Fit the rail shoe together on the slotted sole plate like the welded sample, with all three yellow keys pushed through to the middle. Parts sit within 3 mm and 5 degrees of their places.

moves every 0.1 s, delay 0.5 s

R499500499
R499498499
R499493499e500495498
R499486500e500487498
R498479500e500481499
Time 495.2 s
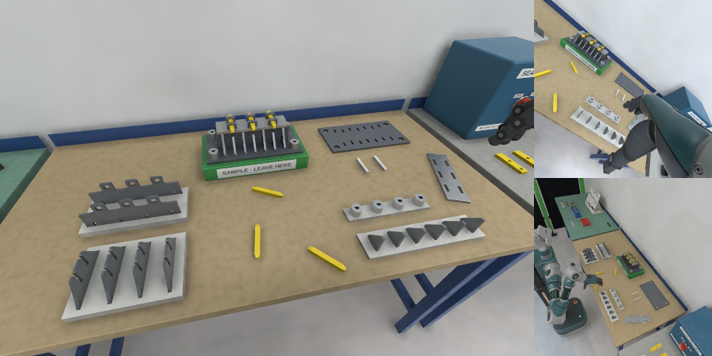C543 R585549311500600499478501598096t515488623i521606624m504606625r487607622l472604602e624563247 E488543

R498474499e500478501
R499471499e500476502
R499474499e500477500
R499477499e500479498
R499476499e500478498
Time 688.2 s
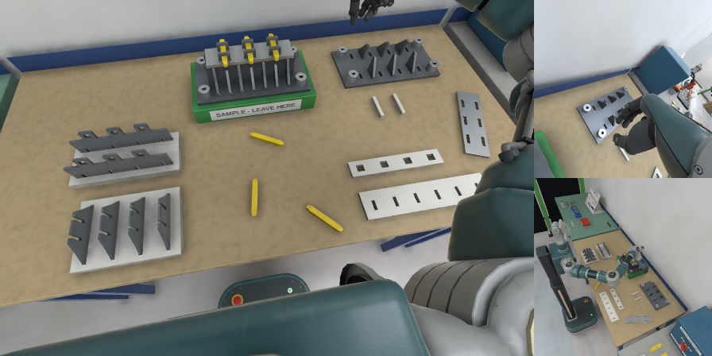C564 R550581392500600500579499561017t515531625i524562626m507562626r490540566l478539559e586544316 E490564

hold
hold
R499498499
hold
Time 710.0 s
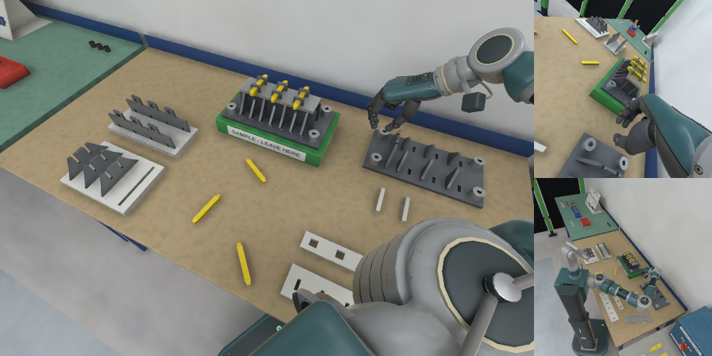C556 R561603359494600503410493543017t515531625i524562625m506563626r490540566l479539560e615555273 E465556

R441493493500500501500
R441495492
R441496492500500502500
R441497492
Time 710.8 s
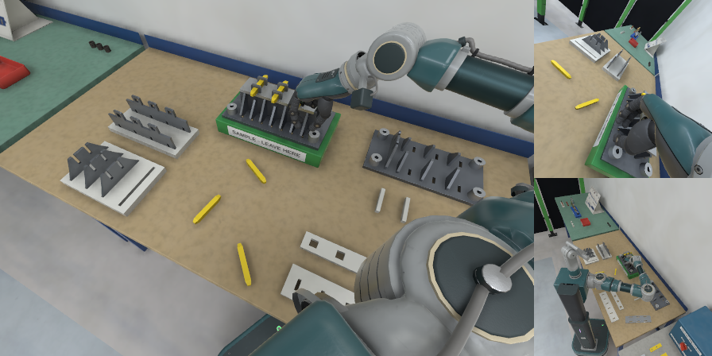C556 R515598353493600502410493543017t515531625i524562625m506563626r490540566l479539560e608552296 E465556

R442502491500499501500
R442503491t500499500i500501500
R442504491
R442505491e450497532
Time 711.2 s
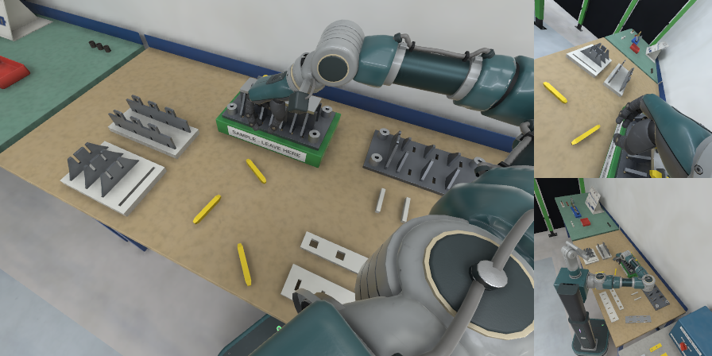C556 R495597351493600503410492544017t515531625i524562625m506563626r490540566l479539560e599552310 E465556

R443506491e447495527
R443507491m500501500e445497523
R443508491
R443508491500500501500i500501500
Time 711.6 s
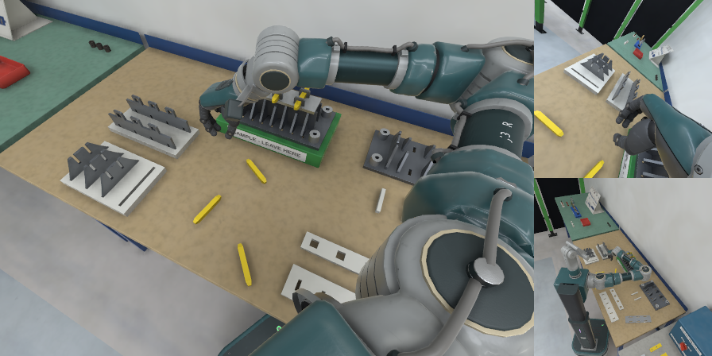C556 R469599347493600503410492543018t515530625i524563625m506563626r490540566l479539560e577554330 E465556

R444508491
R444508491
R445508491
R447508492t500499500e449505499
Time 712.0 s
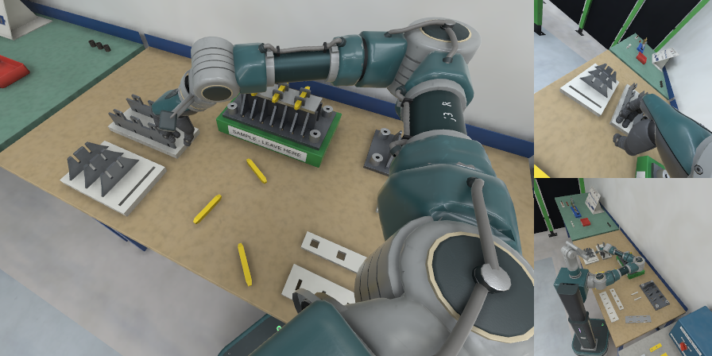C556 R446601344493600503410492543018t515530625i524563625m506564626r490540566l479539560e554553340 E465556

R455509493e455505496
R464509494e464506495
R477510496e477507496
R488510498e489505498
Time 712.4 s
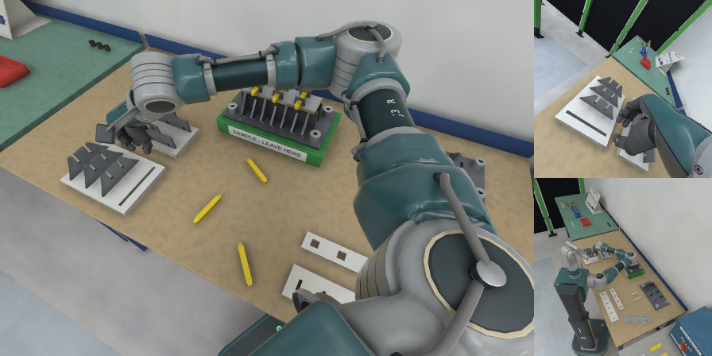C556 R423605341493600503410492543019t515530624i524564625m506564626r490540566l479539560e531556343 E465556

R496505499e496503499
R499502498
hold
hold
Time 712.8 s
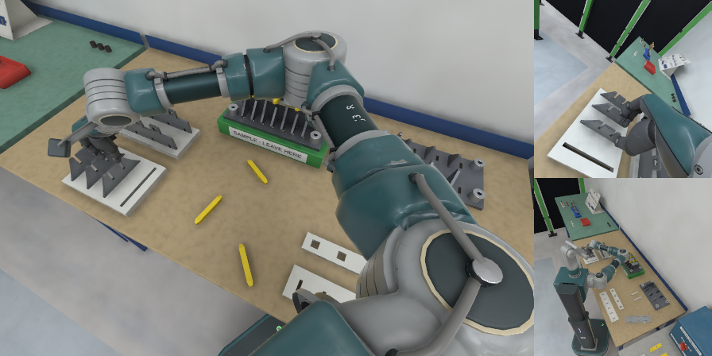C556 R409609339493600503410492543020t515529625i524564625m506564626r490540566l479539560e516558341 E465556

hold
hold
hold
hold
